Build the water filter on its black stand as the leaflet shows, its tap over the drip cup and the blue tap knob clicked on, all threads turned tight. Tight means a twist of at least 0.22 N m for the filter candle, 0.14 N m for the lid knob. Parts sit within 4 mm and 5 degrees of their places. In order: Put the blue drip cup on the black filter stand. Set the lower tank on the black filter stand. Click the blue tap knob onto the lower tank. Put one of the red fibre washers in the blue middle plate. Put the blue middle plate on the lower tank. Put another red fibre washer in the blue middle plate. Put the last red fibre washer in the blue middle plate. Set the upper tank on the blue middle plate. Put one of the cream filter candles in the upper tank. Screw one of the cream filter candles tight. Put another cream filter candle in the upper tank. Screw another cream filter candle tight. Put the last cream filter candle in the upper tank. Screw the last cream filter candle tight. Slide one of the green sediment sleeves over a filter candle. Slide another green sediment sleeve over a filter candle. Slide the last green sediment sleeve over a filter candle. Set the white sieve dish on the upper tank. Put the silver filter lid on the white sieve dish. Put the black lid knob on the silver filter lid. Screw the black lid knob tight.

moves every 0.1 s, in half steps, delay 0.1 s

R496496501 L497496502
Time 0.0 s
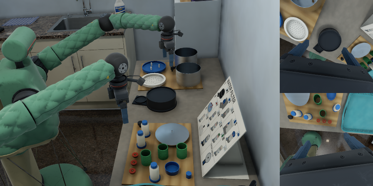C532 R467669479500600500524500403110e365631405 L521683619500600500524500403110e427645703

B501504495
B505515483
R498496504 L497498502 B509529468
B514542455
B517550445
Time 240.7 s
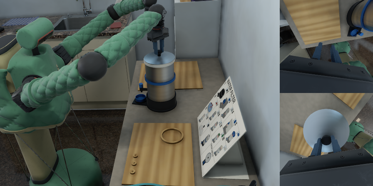C532 R509663606500600500420500440030e437625503 L501664676500600500452500412028e431650773

R496502498500572500500e495484514
R497504500502604499500
R497506500500616500500e487468520
R498506497500616500500
R498506497500618500500e487464522
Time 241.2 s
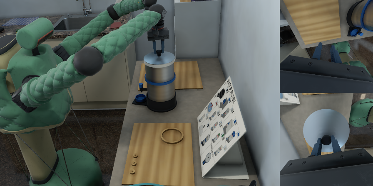C532 R509663606500600500401500513030e431616505 L501664676500600500452500412028e431650773

R498506497500618500500
R498506497500620500500e483462530
R496506498500618500500
R496506498500616500500e484462535
R496506498500618500500
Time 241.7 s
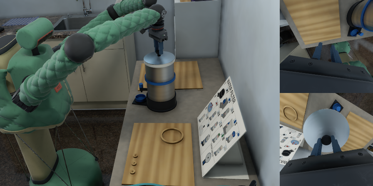C532 R509663606500600500466500594030e424603511 L501664676500600500452500412028e431650773

R496506498500616500500e483460543
R496506498500618500500
R497506500500616500500e481462552
R497506500501616502500
R497506500501618502500e479462561
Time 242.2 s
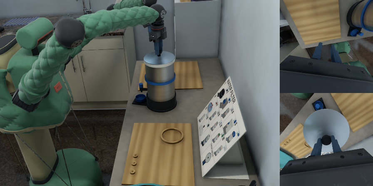C532 R509663606500600500568500574030e415590521 L501664676500600500452500412028e431650773

R496506498500618500500
R497504500500616500500
R497504500500620500500
R498502497500618500500e477466583
R498500497500592500500
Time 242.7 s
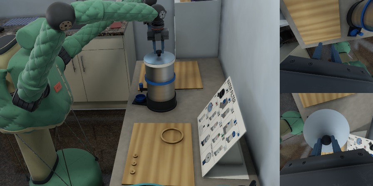C532 R509663606500600500599500484030e406580534 L501664676500600500452500412028e431650773

R498500497498546501500
R498500497
hold
hold
R496500498502500499510e523514497
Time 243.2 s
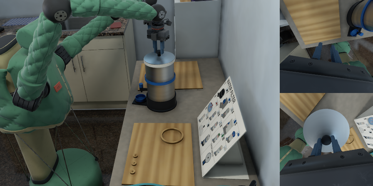C532 R509663606500600500584500445030e402576543 L501664676500600500452500412028e432650773

R496500498502494499500e531524479
R498500497500460500500e547538452
R498496497500426500500
R498494497500406500500
R496496498500394500500
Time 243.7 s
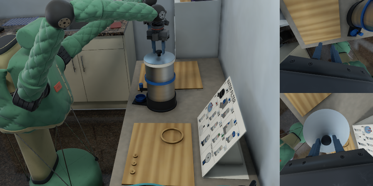C532 R509664606500600500598500479040e409582530 L501664676500600500452500412028e432650773

R497496500500390500500
R497496500500388500500e553558457
R498498497500386500500
R498498497501388502500e549556468
R498498497501388502500
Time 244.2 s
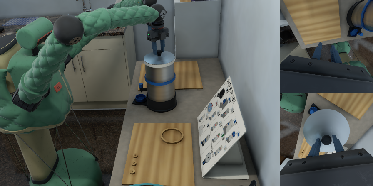C532 R509663606500600500567500574040e419595516 L501664676500600500452500412028e431650773

R497498500502390499500
R496498498500386500500e546558478
R496498498500386500500
R497498500500390500500e540552487
R499498498500388500500
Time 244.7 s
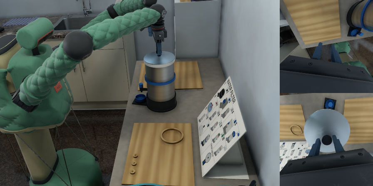C532 R509663606500600499480500598040e426606509 L501664676500600500452500412028e431650773

R498496497500392500500e536550491
R498498497501400502500e524534499
R496498498500402500500
R496496501500398500500e529538498
R496500498500390500500
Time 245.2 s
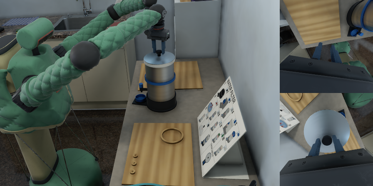C532 R509663606500600499407500538040e431615505 L501664676500600500452500412028e431650773

R499498498500388500500e533548497
R499500496500388500500
R499498498500388500500e530546503
R496498498500402500500
R496496498500442500500
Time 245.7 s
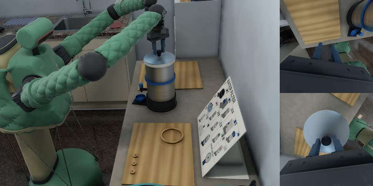C532 R509664606501600500427500432040e438627502 L501664676500600500452500412028e431650773

R496496498500482500481
hold
hold
hold
R499498498500514500500
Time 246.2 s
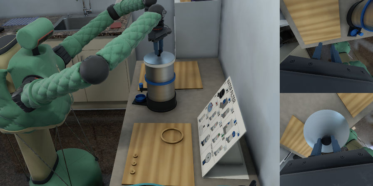C532 R509663606501600500438500421030e438628502 L501664676500600500452500412028e431650773

R499502498500556500500e500488513
R497506500500594500500
R496506498500612500500e491472514
R497506500501616502500
R497506500500616500500e489470518
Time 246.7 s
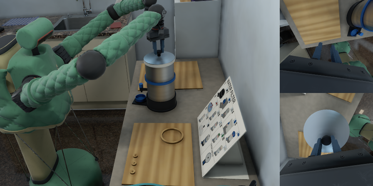C532 R509663606500600499405500470030e435622503 L501664676500600500452500412028e431650773

R499506498500620500500
R498506497500618500500e484466522
R499506498500618500500
R499506498500616500500e483464528
R499506498502618499500
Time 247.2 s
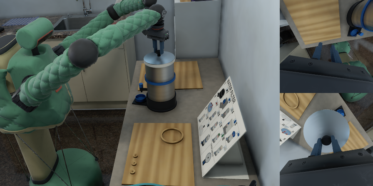C532 R508663606500600499429500570030e429611507 L501664676500600500452500412028e431650773

R499506498500618500500e481462532
R499506498500618500500
R498508497500616500500e482462539
R499510496500620500500e478460544
R499512496500618500500e480460550
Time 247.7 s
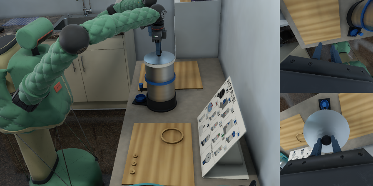C532 R508663606500600500529500596030e421598514 L501664676500600500452500412028e431650773

R499514496500618500500e480462553
R499514496500618500500e481462557
R499514496500620500500e478464564
R499514496498618501500e479466569
R498514494498606501500e482472569
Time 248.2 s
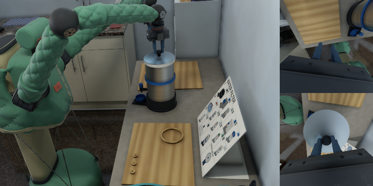C532 R509664606500600501598500517030e411585527 L501664676500600500452500412028e432650773

R498514494498564501500e495486546
R498514494498524501500e510502523
Re518510511
hold
R496512495
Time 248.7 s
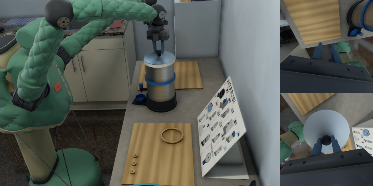C532 R509664606500600501595500469030e406579536 L501664676500600500452500412028e432650773

R498506497e523514500
R499500498500500500514e526518495
R498498497e524516499
Re519512505
hold
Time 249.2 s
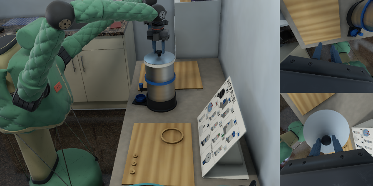C532 R509664606500600501595500469044e407580534 L501664676500600500452500412028e432650773

R494490499e520512503
R495470494e525522481
R491454479e530534450
R482454443e513530428
R472466411e500532407
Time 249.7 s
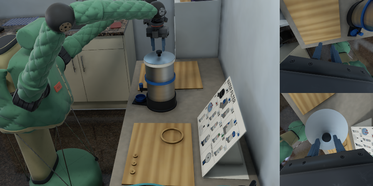C532 R508657604500600501595500469044e407584522 L501664677500600500452500412028e432650773

R465478394500500500500e491534399
R462490391498500501500e485534404
R463494392e486544402
R465494394e482544406
R467496397e484550409
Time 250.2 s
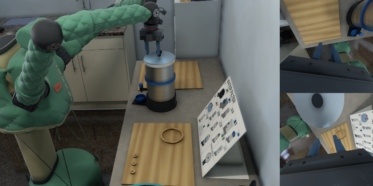C532 R499653575500600500595500469044e398592493 L501664676500600500452500412028e431650773

R467494407e487552417
R476498433e493538448
R485498461
R492496483
hold
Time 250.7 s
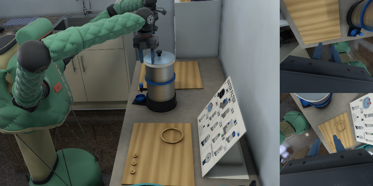C532 R493653557500600500595500469044e392600479 L501664676500600500452500412028e431650773

hold
hold
hold
hold
R496498498
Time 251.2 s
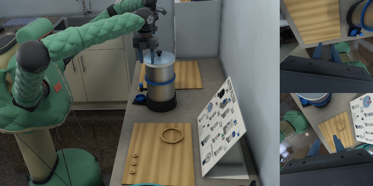C532 R493653557500600500595500469044e392600479 L501664676500600500452500412028e431650773

hold
R498498497
hold
hold
hold
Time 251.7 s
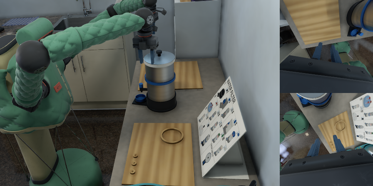C532 R493653556500600500595500469044e392600479 L501664676500600500452500412028e431650773

done
